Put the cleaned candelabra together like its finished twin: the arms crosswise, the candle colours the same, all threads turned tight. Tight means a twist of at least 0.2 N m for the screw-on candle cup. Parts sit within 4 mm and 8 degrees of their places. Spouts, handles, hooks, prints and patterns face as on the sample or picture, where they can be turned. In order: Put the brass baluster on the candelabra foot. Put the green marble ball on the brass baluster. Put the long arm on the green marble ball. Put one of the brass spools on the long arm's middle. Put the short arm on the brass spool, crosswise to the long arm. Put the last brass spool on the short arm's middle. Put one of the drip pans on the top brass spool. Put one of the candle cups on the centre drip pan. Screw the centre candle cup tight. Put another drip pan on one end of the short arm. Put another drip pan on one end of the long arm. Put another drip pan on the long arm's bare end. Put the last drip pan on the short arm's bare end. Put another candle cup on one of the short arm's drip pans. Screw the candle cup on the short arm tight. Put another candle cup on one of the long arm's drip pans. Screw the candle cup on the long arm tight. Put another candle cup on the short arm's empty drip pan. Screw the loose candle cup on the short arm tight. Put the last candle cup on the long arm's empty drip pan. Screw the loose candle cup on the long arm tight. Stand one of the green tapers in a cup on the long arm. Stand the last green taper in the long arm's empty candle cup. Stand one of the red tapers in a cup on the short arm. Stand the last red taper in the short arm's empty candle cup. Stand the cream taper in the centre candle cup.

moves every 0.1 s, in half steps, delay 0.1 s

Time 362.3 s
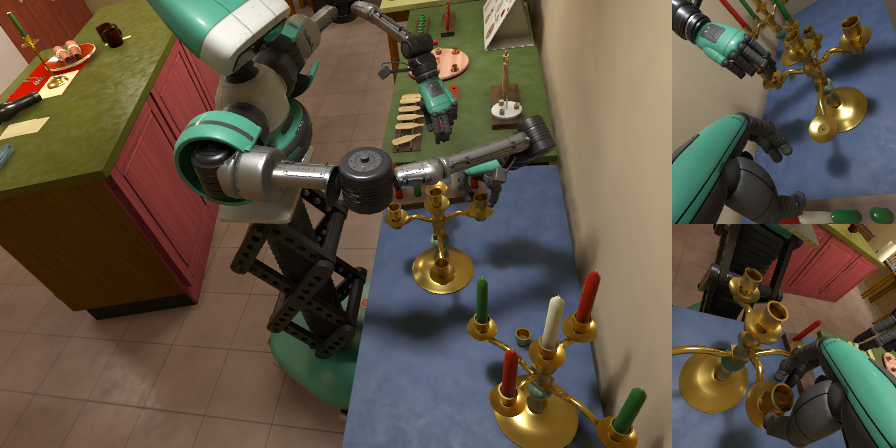C544 R543693446499600499425500566036t516521625i524572626m506572626r490540566l479539560e486636411 L527687507499600501469499595042t516482624i523425625m506425625r490460566l479461560e478626601

R500500500500504500500t499506500i500493500m500495500
R500500500500508500500t499512500m500489500
R498500498500516500500t500512500i500492500m500489500
R498502500500526498500t500501499i500493499m500497499
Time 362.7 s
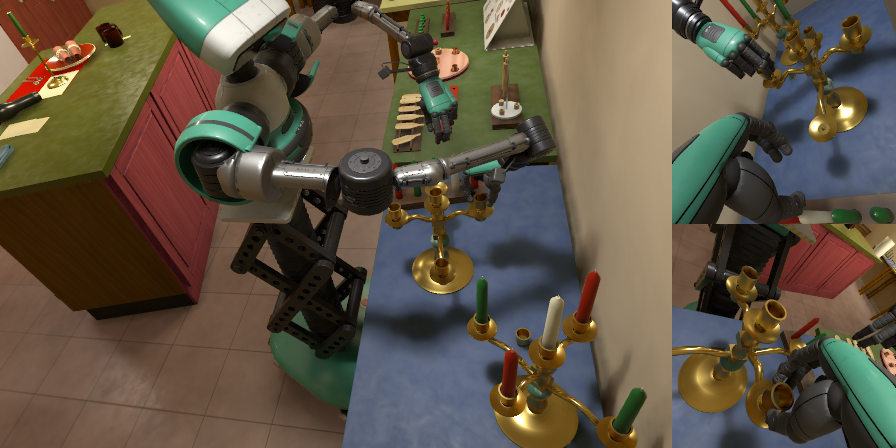C544 R543693446499600499428500569025t515526625i524566626m506566626r490540566l479539560e486636410 L527687507499600501469499595042t516482624i523425625m506425625r490460566l479461560e478626601

R500502498500556498500t501507498i499496499m500498498
R500502498500586500500t502514496i499495498m500496497r500500497l500500498e455502400
R499500496500604500500t502519495i498494498m499494498l501500497
R498498498502608500500t502517495m499493497r500500497
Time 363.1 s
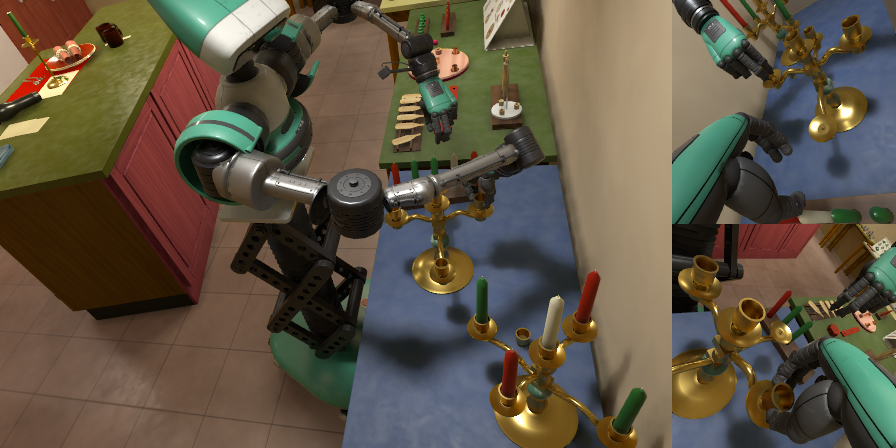C544 R543694446500600498463501593024t514527625i524565626m507566625r490540564l479539559e480637398 L527687507499600501469499595042t516482624i523425625m506425625r490460566l479461560e478626601

R498498498502610498500i499492498r500500497l501501497e435484408
R498498500502608498500t503515496m500492497r500500497
R498498500502600500500l500500498
R498498500502592500500r500500497l500500498e465456466
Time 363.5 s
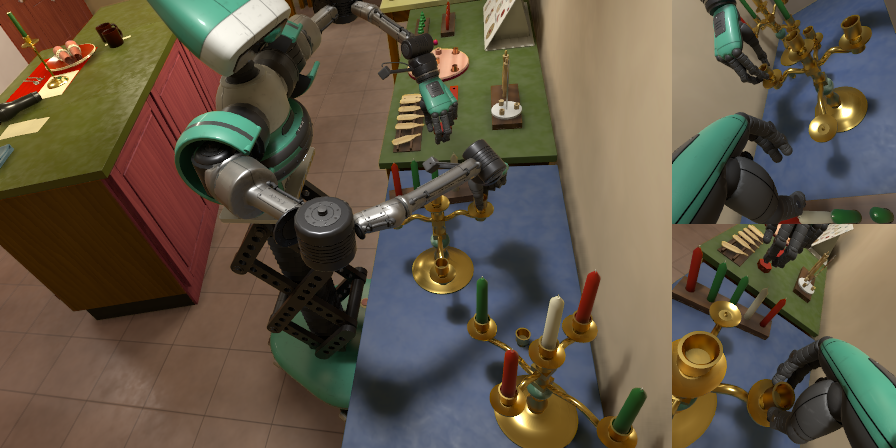C544 R543694446500600499535501593023t514528624i524565626m506567625r490540561l479540555e468634380 L527687507499600501469499595042t516482624i523425625m506425625r490460566l479461560e478627601

R498498500500586500500
R498498500500584498500r500501497l500501498
R498500500500582498500e495482497
R498500500500586498500
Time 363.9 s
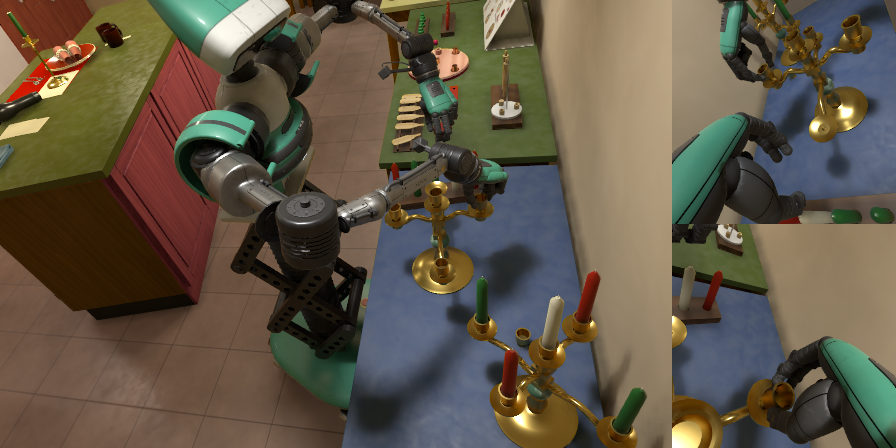C544 R543694446500600499582500558023t514528624i524565626m506567625r490541558l479540553e463626375 L527687507499600501469499595042t516482624i523425625m506425625r490460566l479461560e478626601

R498500500500592500500i498491497r500501499l500501499
R498500500498600500500
R500500498498606500500e547500548
R500500498498608498500t502514496r499501499l500501499
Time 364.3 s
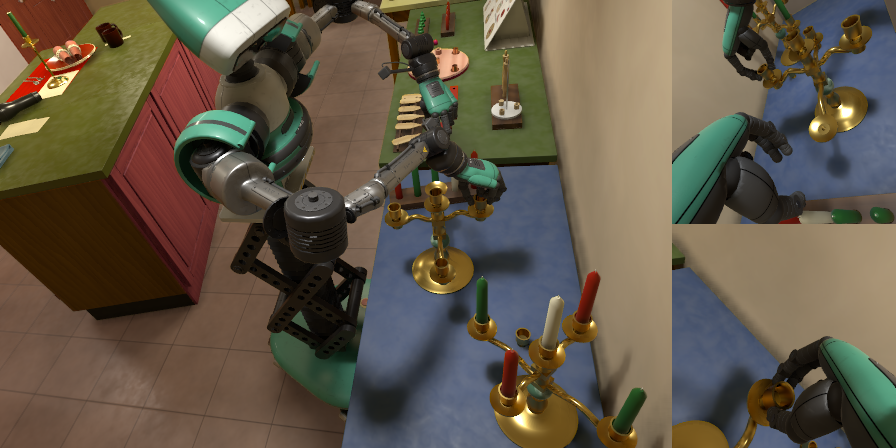C544 R543694447500600500600500498023t515528624i524566626m506567625r490542557l478541552e466626378 L527687507499600501469499595042t516482624i523425625m506425625r490460566l479461560e478626601

R498500498498608498500
R498500498498608500500e557512581
R500500498498608500500
R500500498498608500500
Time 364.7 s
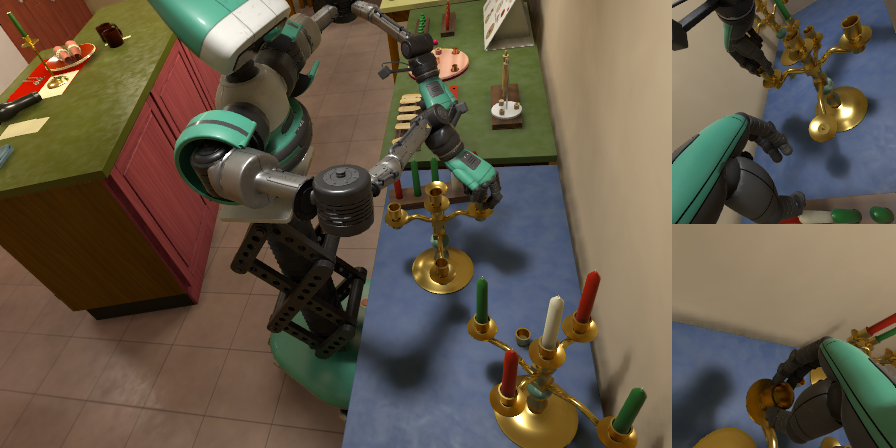C544 R543694447501600499572499430023t516528624i524566626m506566625r490542556l478542551e477628391 L527687507499600501469499595042t516482624i523425625m506425625r490460566l479461560e478626601

R498502498498608502500e538504587
R496500499500582502500e526488566
R496500499498542500500
hold
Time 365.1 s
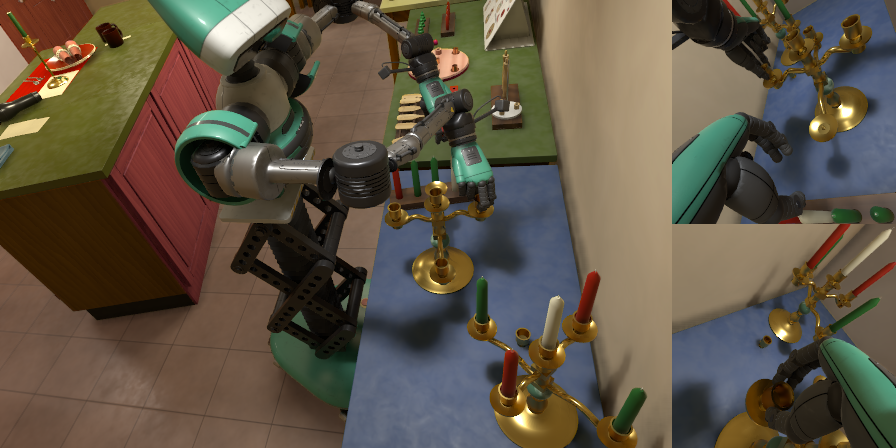C544 R543693447500600499516499401023t516527624i524565625m506565625r490542556l478542551e485629407 L527687507499600501469499595042t516482624i523425625m506425625r490460566l479461560e478626601

Rt499515496m500494498r500501500
hold
R498500498t499511498i499494499m500496499
R498500498500494500500t500503500i500498500m500499500r500499500
R498498498500488500500t500499500i500501500m500501500
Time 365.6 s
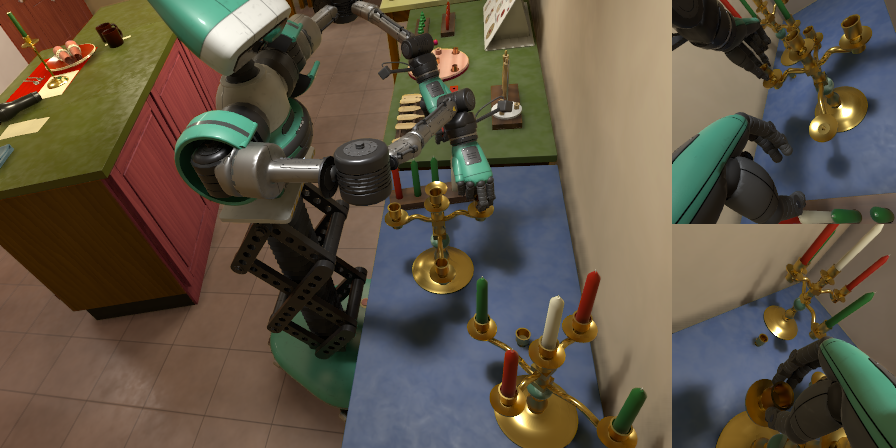C544 R543693446500600498514498401023t516527625i524565625m506565625r490543556l478542551e485628408 L527687507499600501469499595042t516482624i523425625m506425625r490460566l479461560e478626601

R498498498500480500500t500499500i500501500
R498500498500468500500t500498499i500502499m500502499e492486477
R500500500502440500500t499498500i500502500m500503500
R500498500502410500500t499495500i499505500m500505500r500500502l500499501e469472432
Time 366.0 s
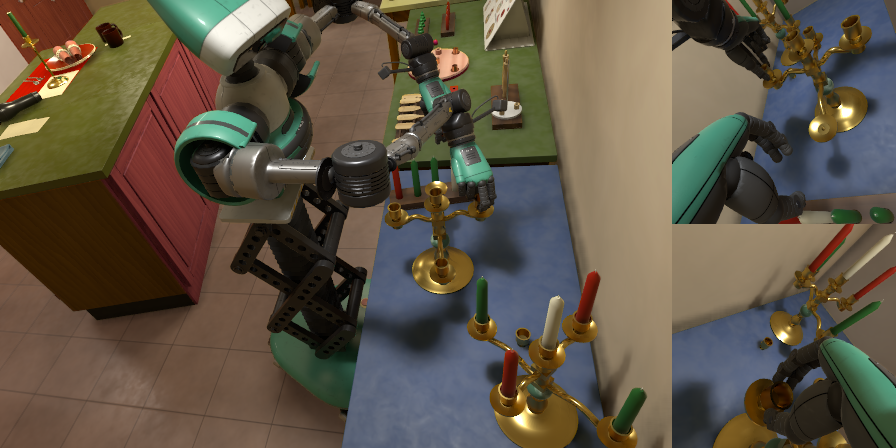C544 R543693446500600498526498403027t517525625i525567626m506567625r490542556l478542551e484627406 L527687507499600501469499595042t516482624i523425625m506425625r490460566l479461560e478626601

R500498498500394500500t499497500r500500504l500498504
R500496498500392500500r500499503l501497504e453476419
R500498500500392500500r500499506l501499505
R500498502502392500500t499500500e444488425
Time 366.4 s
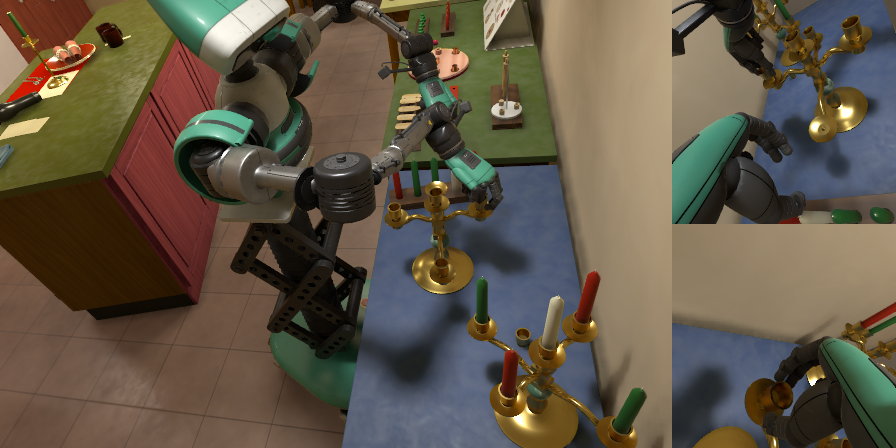C544 R543694446500600498580499440036t516521625i524572626m506572625r490541559l478540554e477623392 L527687507499600501469499595042t516482624i523425625m506425625r490460566l479461560e478626601

R500498500502392500500r500499504l500500503
R500496500502394500500r500500502
R500496500502402500500r500500502l500500502e463498462
R500498500502410500500e478486480
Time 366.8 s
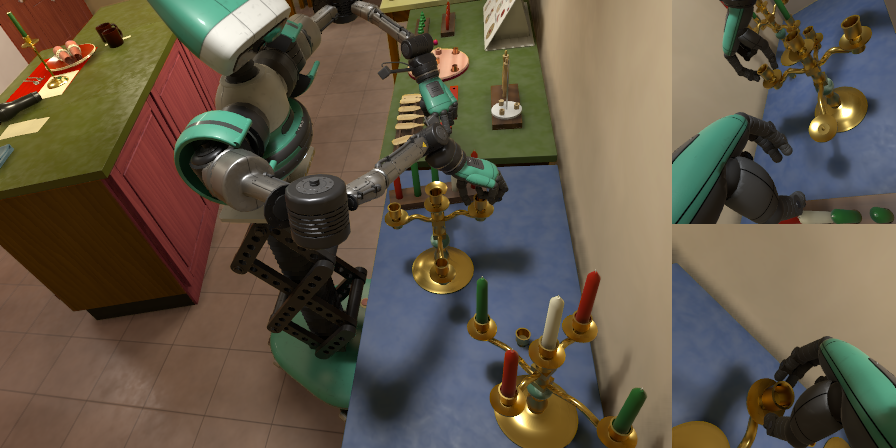C544 R543694446499600498600501509036t515521625i524572626m506572625r490540564l478539558e467621379 L527687507499600501469499595042t516482624i523425625m506425625r490460566l479461560e478626601

R502498500502418500500l501500501
R504496501502422498500
R504496499502424500500e499544494
R502498498502420500500e506576501
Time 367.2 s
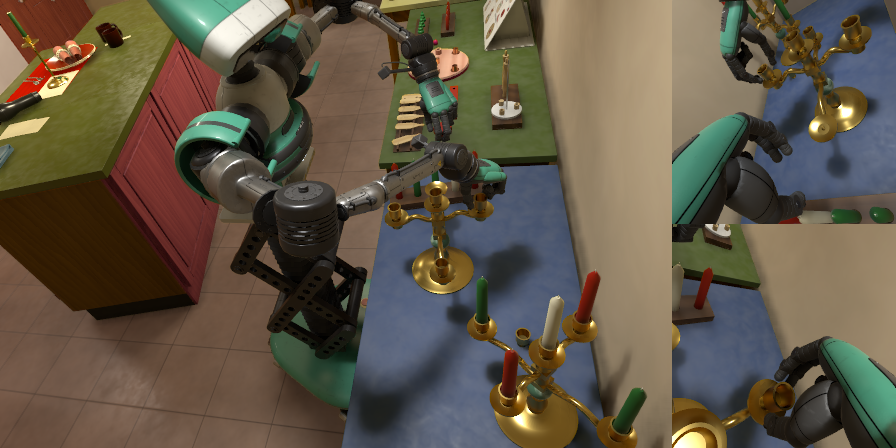C544 R543693446500600498578501562036t515521625i524572626m506572625r490540566l479539559e464621377 L527687507499600501469499595042t516482624i523425625m506425625r490460566l479461560e478627601

R499500496500410500500e519582517
R500502498500402500500
R502498500502396500500
R502500502502394500500
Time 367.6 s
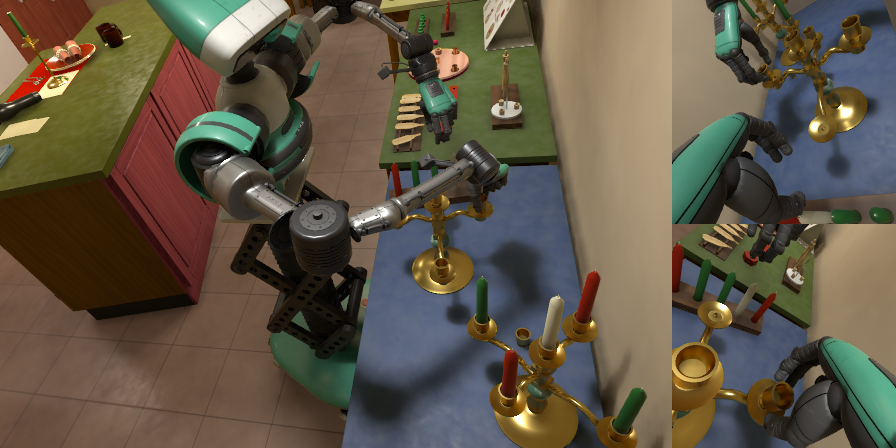C544 R543693446500600499530501596036t515521625i524572626m506572625r490540566l479539559e467635380 L527687507499600501469499595042t516482624i523425625m506425625r490460566l479461560e478627601

R500500502500392500500e564506594
R500500502498390500500
R500500502498390498500e561484623
R498502500498410500500
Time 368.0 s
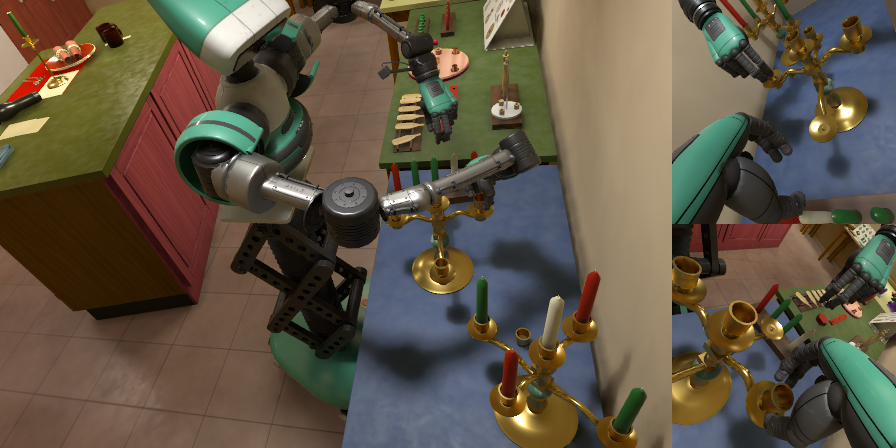C544 R543693446500600500458500591036t515521625i524572626m506572625r490540566l479539559e480638397 L527687507499600501469499595042t516482624i523425625m506425625r490460566l479461560e478626601

R500498500498450500500
hold
hold
hold
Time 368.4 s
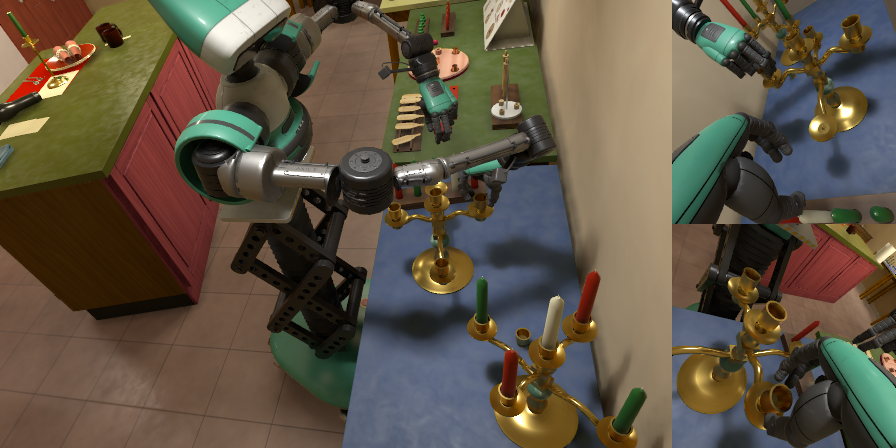C544 R543693447499600500425499566036t515521625i524572626m506572625r490540566l479539559e486636411 L527687507499600501469499595042t516482624i523425625m506425625r490460566l479461560e478626601

hold
hold
hold
R502502500
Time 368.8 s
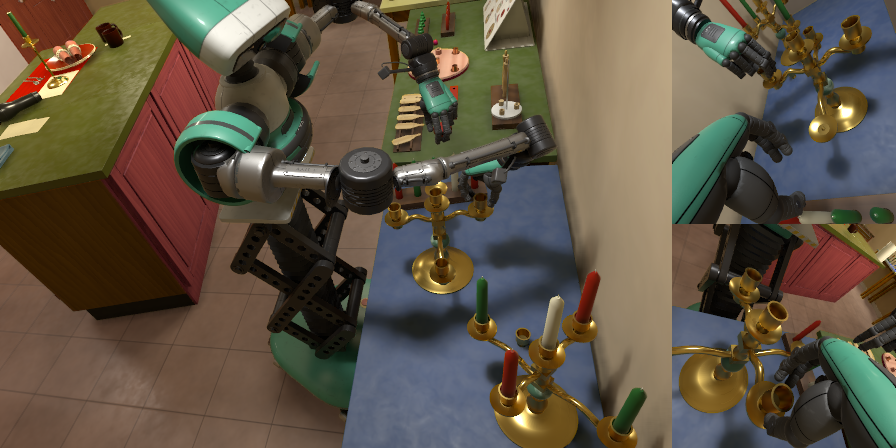C544 R543693446499600499425500566036t515521625i524572626m506572625r490540566l479539559e486636411 L527687507499600501469499595042t516482624i523425625m506425625r490460566l479461560e478626601

hold
hold
hold
R498498500500504498500t500503500i500497500m500498500
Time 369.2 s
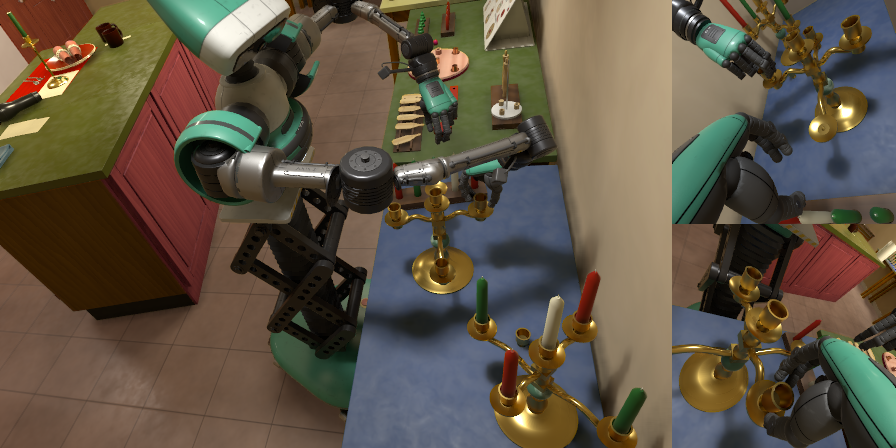C544 R543694446499600499425500566036t515521625i524572626m506572625r490540566l479539559e486636412 L527687507499600501469499595042t516482624i523425625m506425625r490460566l479461560e478626601

R498498500500508500500t500509500i500491500m500493500
R500500500500516500500t500512500i500488500m500488500
R500502500500526500500t500504499i500497499m500499500
R500502500500556498500t501508498i499498499m500500499r500500498l500500499e473500428
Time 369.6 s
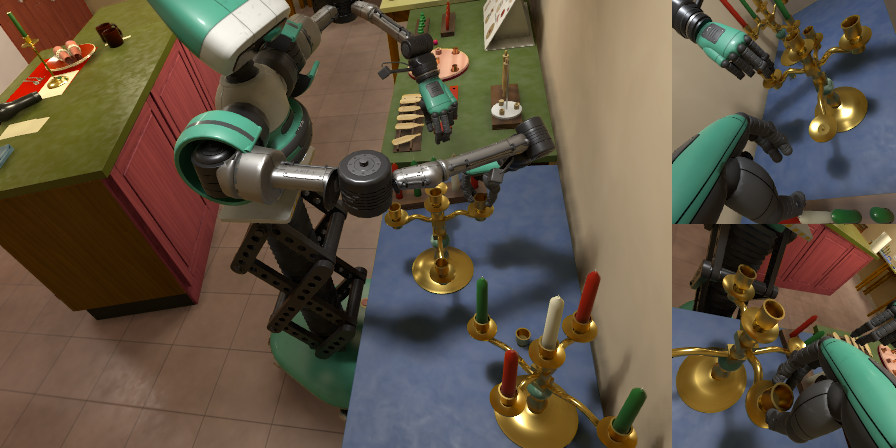C544 R543693447499600499430500572024t515526625i524566626m507565626r490540566l479539559e485636409 L527687507499600501469499595042t516482624i523425625m506425625r490460566l479461560e478626601

R500502498500586500500t501513496i499496498m500498498r500500497l500500497
R500498498502604500500t501514496i499495498m500496498
R498498498502608500500t501515496i499492498m499493498r500500497l501501497e434496396
R498498500502608498500i499491498r500500497l501501498
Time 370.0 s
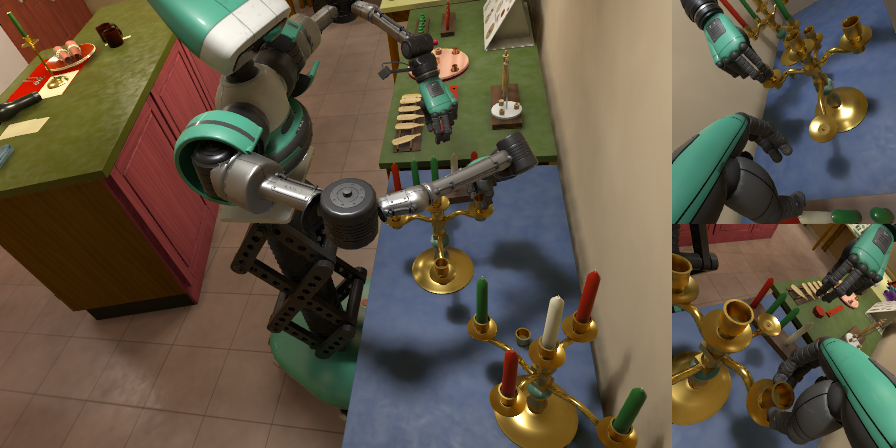C544 R543694446500600499482501598024t515528624i524567625m507567625r490540563l479539557e477637393 L527687507499600501469499595042t516482624i523425625m506425625r490460566l479461560e478626601

R498498502500606498500t502513497l501501498e440468428
R498498502502600500500r500500497l500500498
R498498502502592500500
R498500502502586500500r500501497l500500498
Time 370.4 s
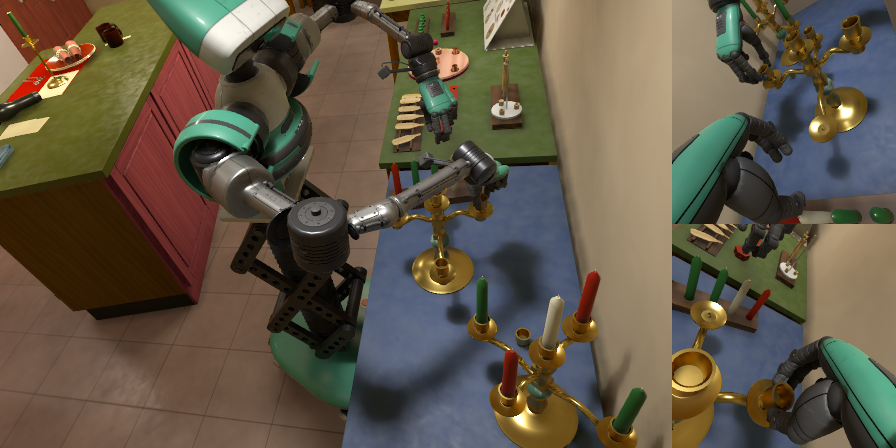C544 R543694446500600499550501586023t514528624i524566625m506566625r490540560l479540554e466632378 L527687507499600501469499595042t516482624i523425625m506425625r490460566l479461560e478626601

R498500502500582500500
R498500502500580500500
R498500500498586500500t503514496r500501498l500501499
R500500500498594498500
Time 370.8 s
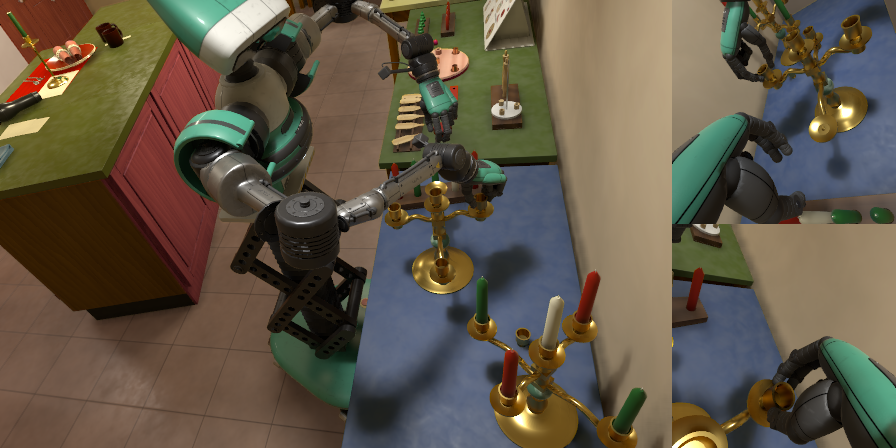C544 R543694446500600500589500546023t514528624i524566626m505566625r490541557l479540552e463625375 L527687507499600501469499595042t516482624i523425625m506425625r490460566l479461560e478626601

R500500500498600498500
R500500500498604498500r499501499l500501499e547504548
R500500500498608500500
R500500500498610500500e561504576
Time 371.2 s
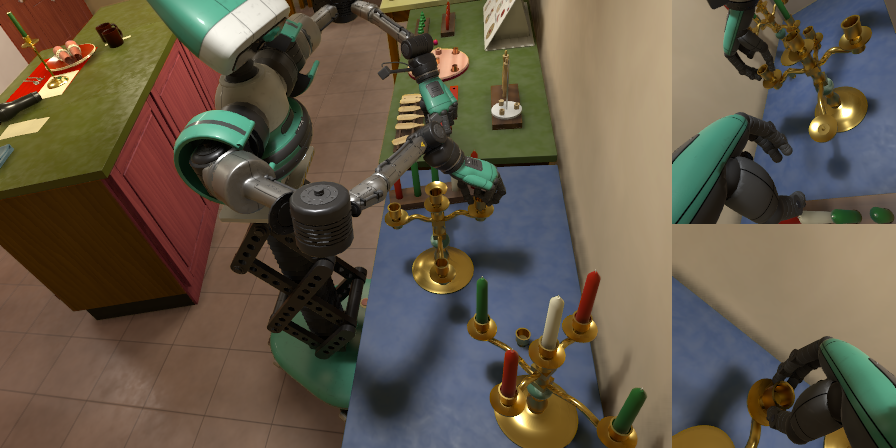C544 R543694446501600500598499480023t515528624i524566626m505566625r490542556l478542551e468626381 L527687507499600501469499595042t516482624i523425625m506425625r490460566l479461560e478626601

R500500500498610500500
R500500500496610501500
R500502498496608503500e546524587
R500502500498608502500e541504590
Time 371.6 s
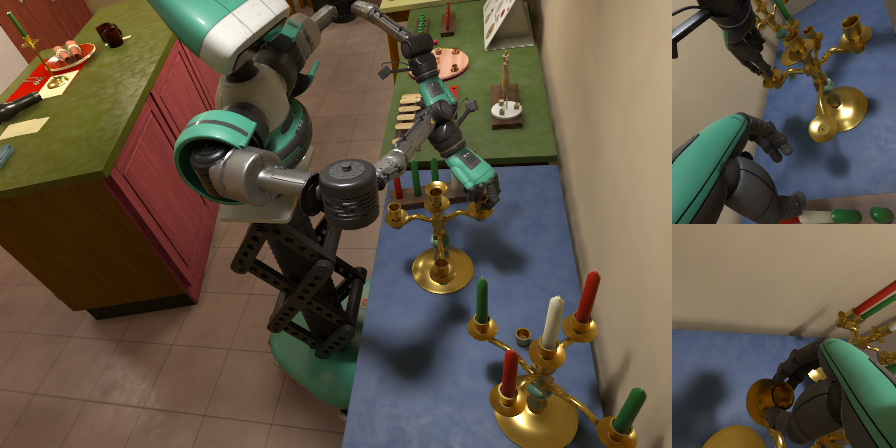C544 R543694447501600499558499418023t516528624i524566626m505566625r490543556l478542551e479628395 L527687507499600501469499595042t516482624i523425625m506425625r490460566l479461560e478626601

R500502500498582502500e527488570
R498500500498544502500
hold
hold
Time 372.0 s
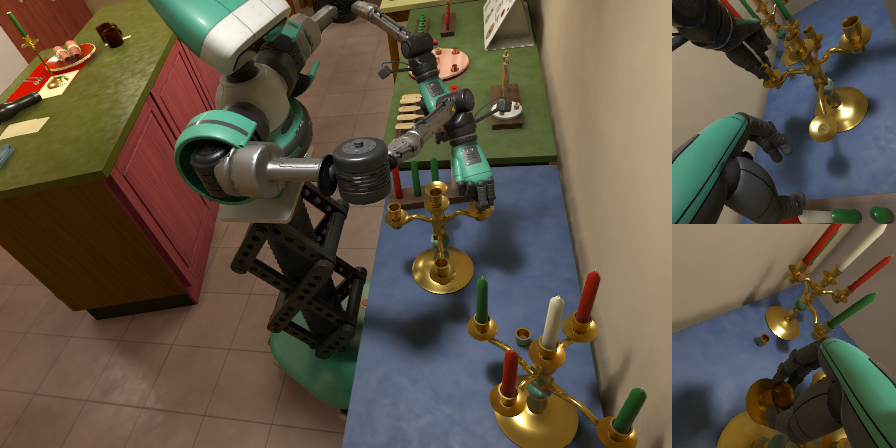C544 R543694447500600499515499401023t516528624i524566626m505565625r490543556l478542551e485628408 L527687507499600501469499595042t516482624i523425625m506425625r490460566l479461560e478626601

Rt500513497m501495498
R500500498500498500500t499510498i499494499m501496499
R500500498500494500500t500503500i500498500m500499500
R500498500500490500500t500499500i500501500m499501500
R500500500500484500500i500502500m499501500
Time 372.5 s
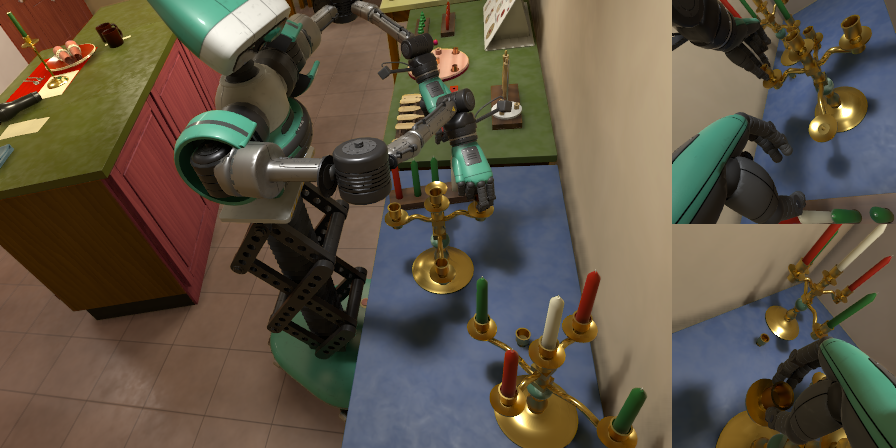C544 R543694447500600499516499401024t516527624i524566626m506566625r490543556l478542551e485628408 L527687507499600501469499595042t516482624i523425625m506425625r490460566l479461560e478626601

R500500500500472500500t500498500i500502500m500502500
R500498498500440500500t500498500i500502500m500503500
R500498498500412500500t499496500i500505500m500505500r500499502l500499501e469472432
R500498498500396500500i499504500m500504500r500499504l500499503
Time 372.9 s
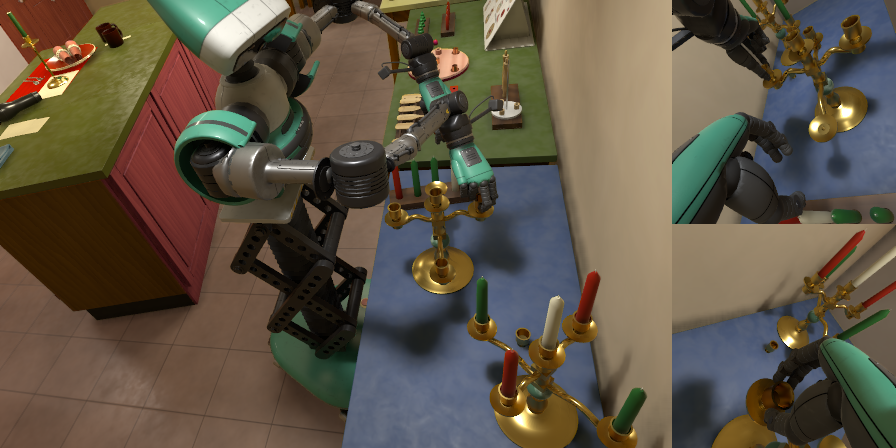C544 R543694447500600499537499407028t516525625i524569626m506568625r490543556l478542551e483626404 L527687507499600501469499595042t516482624i523425625m506425625r490460566l479461560e478626601

R500498500500392500500r500498507l500499504e453478419
R500498500500392500500m501501500l501498506
R500498500502392500500i500500499r500500503e444486425
R500498500502392500500r500500502l501500502
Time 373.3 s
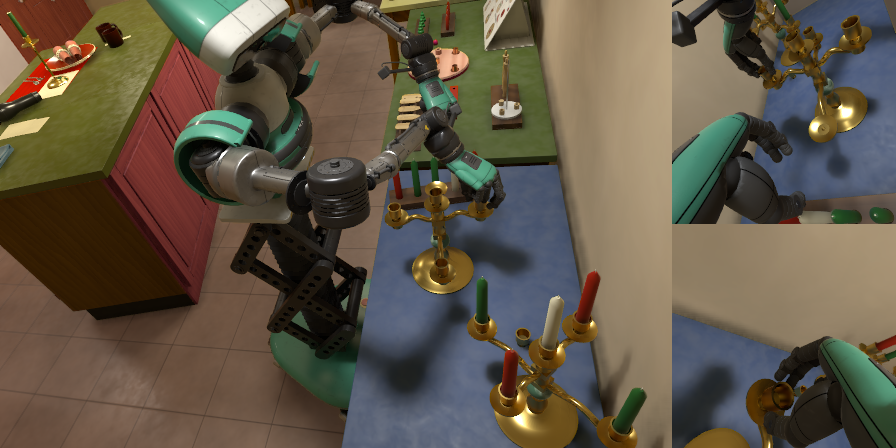C544 R543694446500600498590499456035t516522624i524573626m506572625r490540562l478541555e475622388 L527687507499600501469499595042t516482624i523425625m506425625r490460566l479461560e478626601

R500498500502394500500r500500502l500500502
R500496500502404500500e465492466
R500498500502414500500r500500502
R502496500502420500500
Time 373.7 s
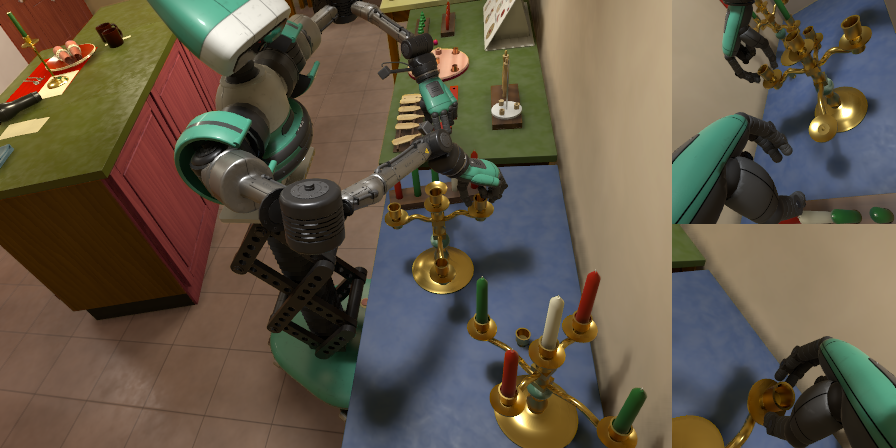C544 R543694446500600498596501527035t516522624i524573625m506572625r490540564l478540559e465621378 L527687507499600501469499595042t516482624i523425625m506425625r490460566l479461560e478626601

R502500500502424500500
R504496499502426500500l501499501
R504498497500420500500e509570504
R502500498500410500500e522584518
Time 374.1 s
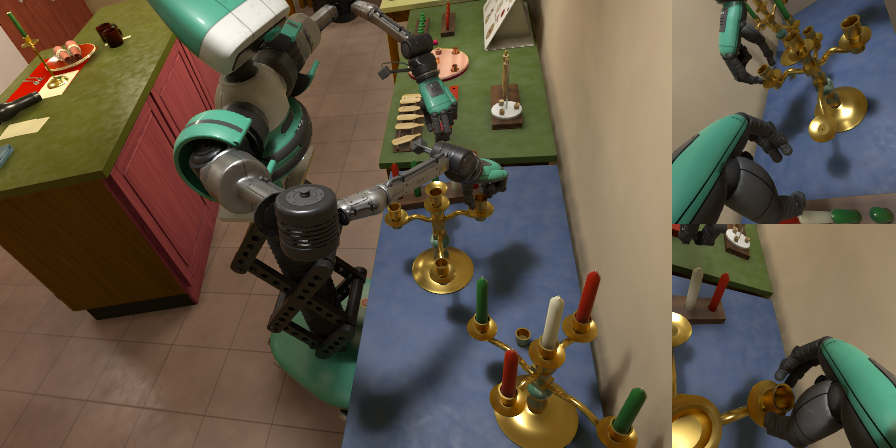C544 R543693446500600499570501572035t516522624i524573625m506572625r490540566l478539559e464623377 L527687507499600501469499595042t516482624i523425625m506425625r490460566l479461560e478626601

R499502496500402500500
R500500500502396500500
R502498502500392500500
R500500502500390500500
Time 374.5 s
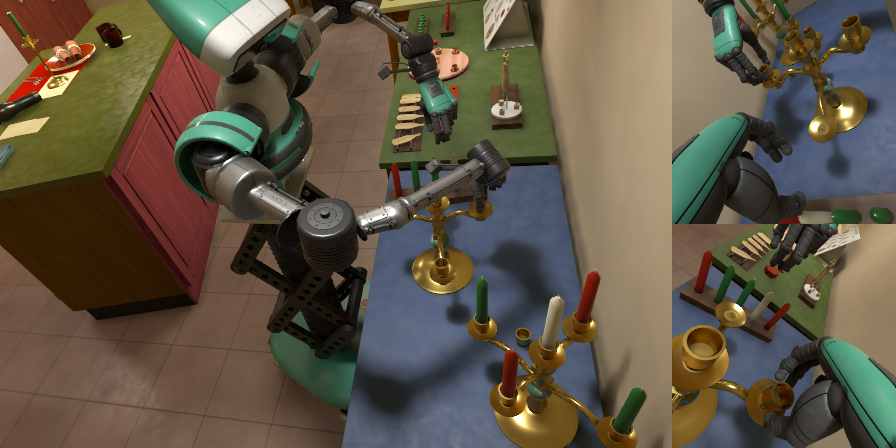C544 R543694446500600499512501599035t516522624i524573625m506572625r490540566l479539560e470636383 L527687507499600501469499595042t516482624i523425625m506425625r490460566l479461560e478627601

R500500502500406500500e558498593
R498500502500444500500
hold
hold
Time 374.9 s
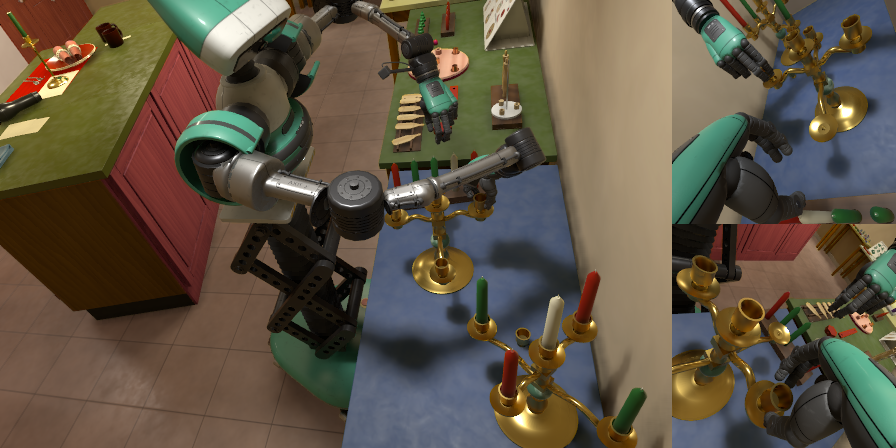C544 R543694447500600500453500588035t516522624i524573625m506572625r490540566l479539560e481638398 L527687507499600501469499595042t516482624i523425625m506425625r490460566l479461560e478626601

hold
hold
hold
R502500500498504500500t499505500i500497500m500496500
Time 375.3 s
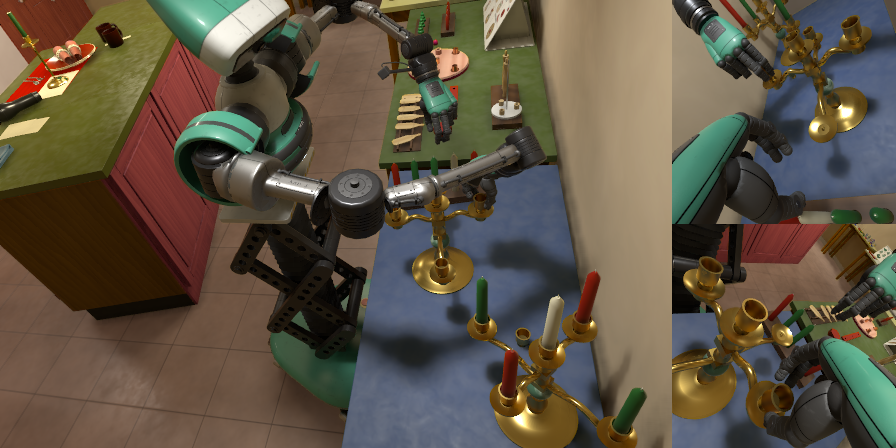C544 R543694446500600500452500588035t516522624i524573625m506572625r490540566l479539560e481638399 L527687507499600501469499595042t516482624i523425625m506425625r490460566l479461560e478627601

R500500500498510500500t499510500i500491500m500490500
R500502498500516500500t500511500i500489500m500489500
R498502498500526500500t500499500i500490500m500495500
R498504498500556500500t501505499i500502500m500499499l500500499
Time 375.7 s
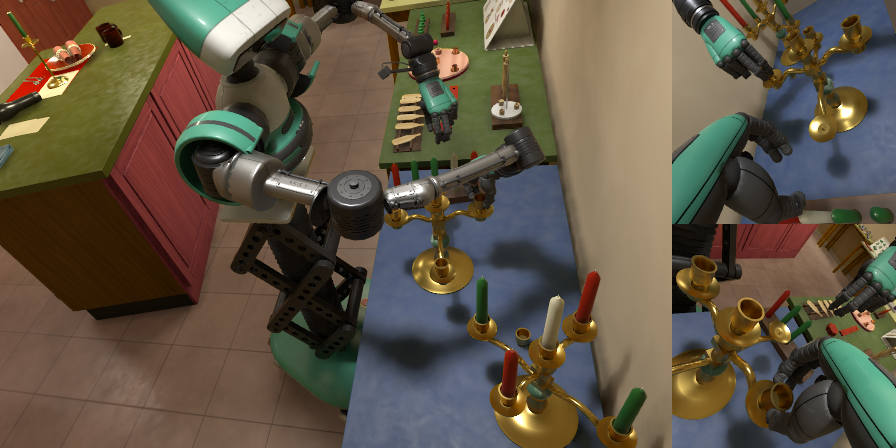C544 R543694447500600499457501590025t515526625i524566625m507566626r490540566l479539560e480638397 L527687507499600501469499595042t516482624i523425625m506425625r490460566l479461560e478627601

R500504498500588500500t502511497i499501499m499497498r500500498l500501498e446496418
R499502496500606500500t503518495i499499498m499495497r500500497l501500497
R498500498500608498500i499496498l501501497
R496500503502600498500t501515496i499493498m500492497r500500497e449468442
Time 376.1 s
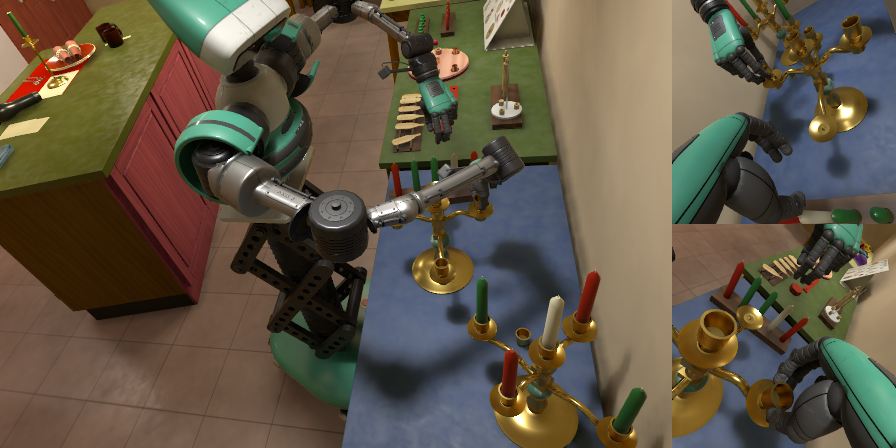C544 R543694446499600498508502600024t515528624i524567625m506566625r490540564l479539558e471637384 L527687507499600501469499595042t516482624i523425625m506425625r490460566l479461560e478626601

R498500502502592498500t501513497r500500497l501500498
R498500502502586500500l500500498
R498500502502584500500r500500497l500500498
R498502502500582500500
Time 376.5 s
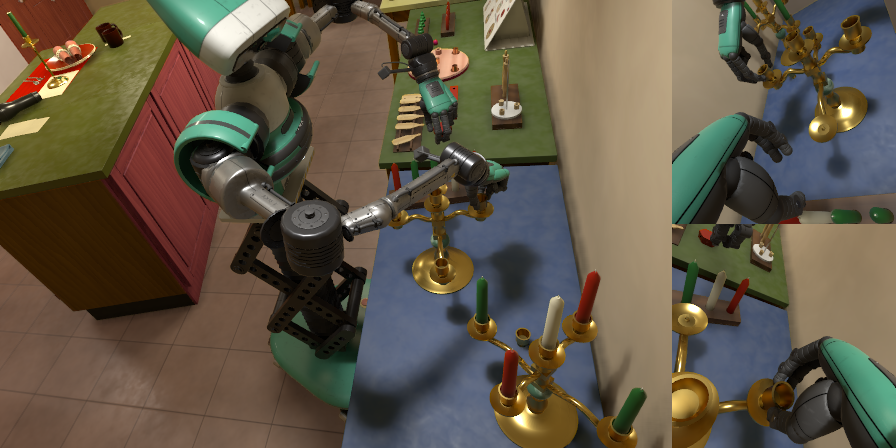C544 R543694446500600499567501575023t514528624i524566625m506566625r490540561l479540555e463630376 L527687507499600501469499595042t516482624i523425625m506425625r490460566l479461560e478626601

R498502500500586500500t503515496r500501497l500501498
R498502500500592500500
R500502500498600498500
R500502502498606500500t502514496r500501498l500501498
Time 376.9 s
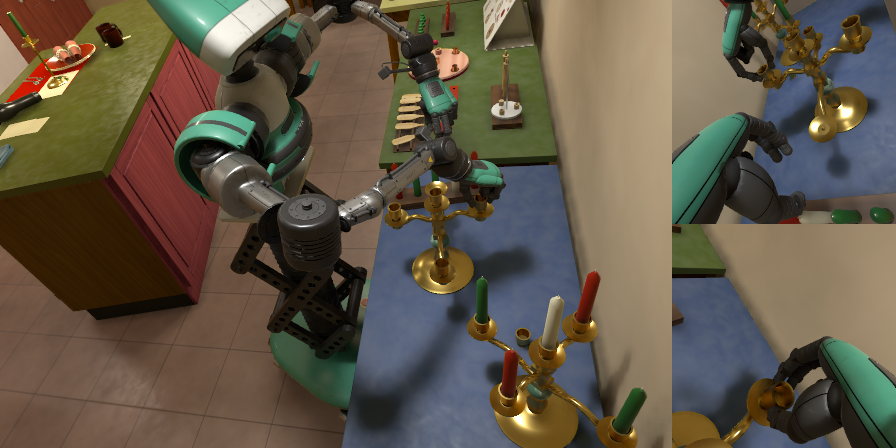C544 R543694446500600500597500525023t514529624i524566625m506566625r490541558l478541553e464627376 L527687507499600501469499595042t516482624i523425625m506425625r490460566l479461560e478626601

R500502500498610500500
R500502500498610500500
R500502500498610500500i499494499r500502499e557512581
R500502500498610500500
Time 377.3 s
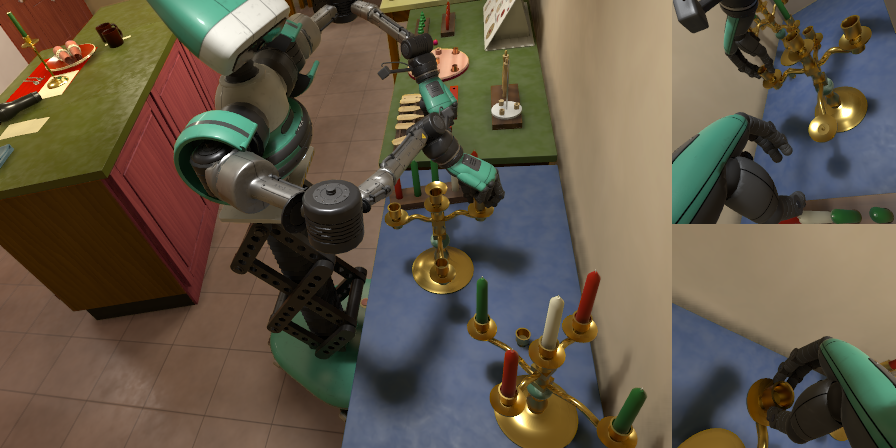C544 R543694447500600500589499454023t515528624i524566625m506566625r490542556l478542551e474630387 L527687507499600501469499595042t516482624i523425625m506425625r490460566l479461560e478626601

R500502498498610500500e546516587
R500504498498608502500e543496594
R498504498498582502500e529480570
R498502500498542502500
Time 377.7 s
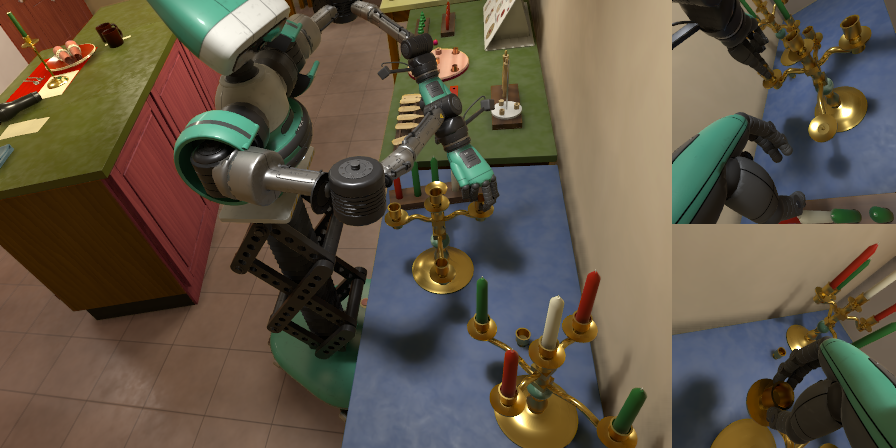C544 R543694447501600499533499406023t515528624i524566625m506566625r490543555l478542551e483632403 L527687507499600501469499595042t516482624i523425625m506425625r490460566l479461560e478626601

hold
R498502498498502502500
hold
hold
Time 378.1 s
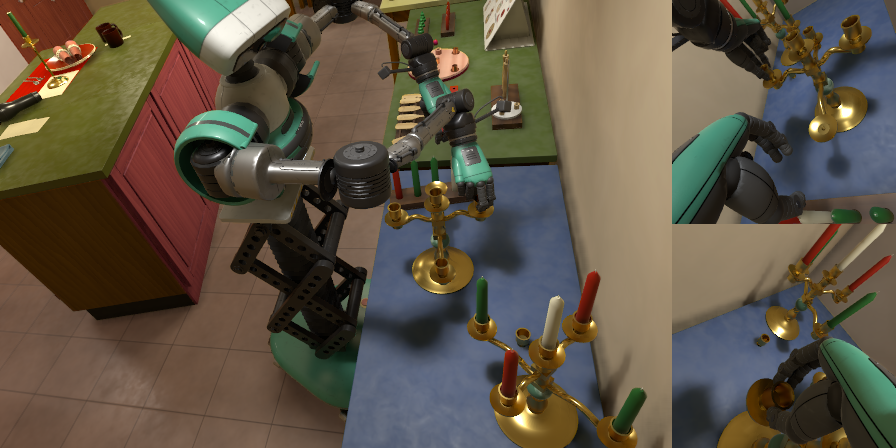C544 R543694447501600499515499401023t515528624i524566625m506566625r490543555l478542551e485630408 L527687507499600501469499595042t516482624i523425625m506425625r490460566l479461560e478626601

R500500498500496502500t501510498i499496499m500495499e500492498
R500500498500490502500t500503500i500499500m500498500e500482498
R498500498500484500500t500499500i500501500m500501500
R498500500500472500500t500499500i500502500e493476483
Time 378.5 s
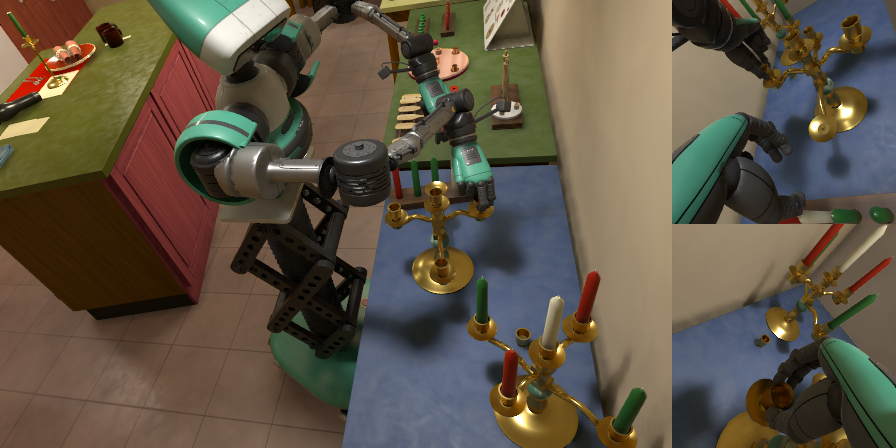C544 R543694447500600498517498402024t515527625i524566625m506566625r490543555l478542551e485628408 L527687507499600501469499595042t516482624i523425625m506425625r490460566l479461560e478626601

R500500500500442500500t500499500i500502500m500502500
R500498500500410502500t500498500i500502500m500503500
R500498498500390500500t500495500i500504500m500505500r500499502l500499501
R500498498500386500500i500503500r500498504l500499504
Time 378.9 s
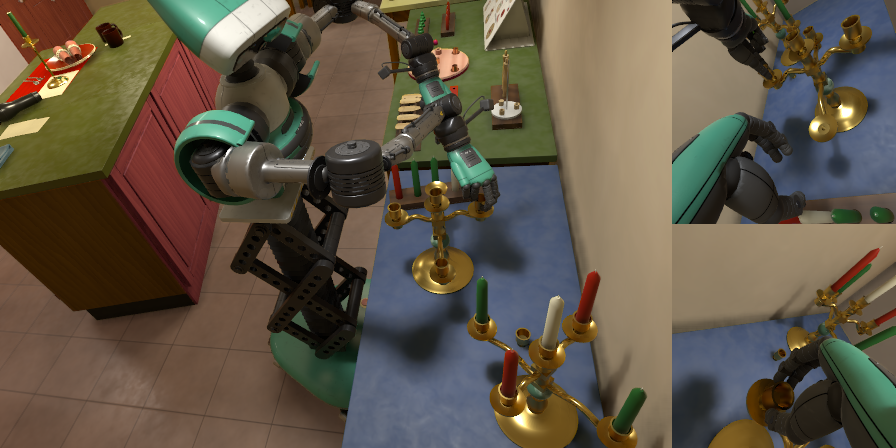C544 R543694447500600498552499415028t515525625i524569625m506568625r490543555l478542551e482624401 L527687507499600501469499595042t516482624i523425625m506425625r490460566l479461560e478626601

R500498500500386500500t500497500r500496505l500499503
R500498500500386500500i500501500r500498506l501499505e441496421
R500498500502386500500
R500496500502388500500l500500503e450496446
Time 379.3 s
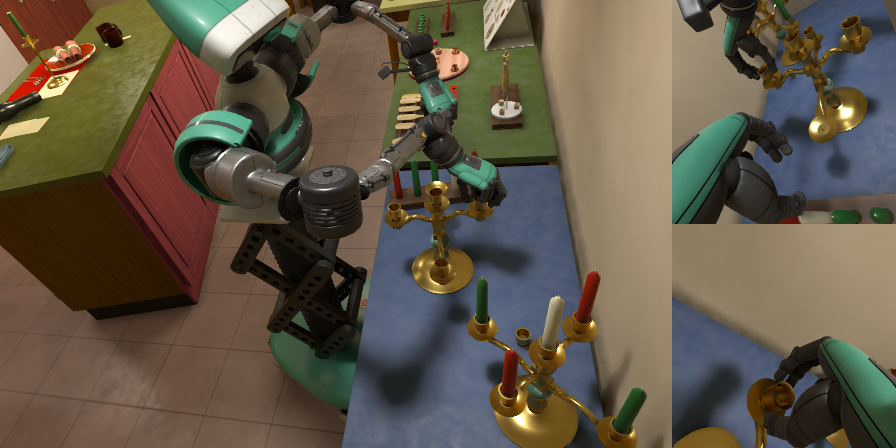C544 R543694447500600498597500477036t515521625i524572625m506572625r490540561l478540555e471622384 L527687507499600501469499595042t516482624i523425625m506425625r490460566l479461560e478626601

R502496500502400500500r500500502l500500502
R504496499502412500500r500500502l500500502
R504498499502420500500r500500502
R504498499502424500500r500500502
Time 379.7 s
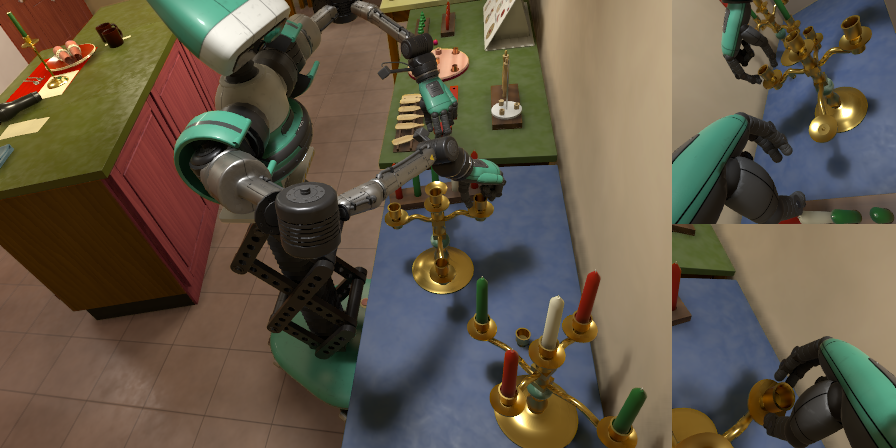C544 R543694447500600498589501546036t515521625i524572625m506572625r490540564l478540558e464622377 L527687507499600501469499595042t516482624i523425625m506425625r490460566l479461560e478626601

R502498498502424500500l501499501
R502498498500420500500e512568510
R502498498500408500500e525580528
R500500498500394500500
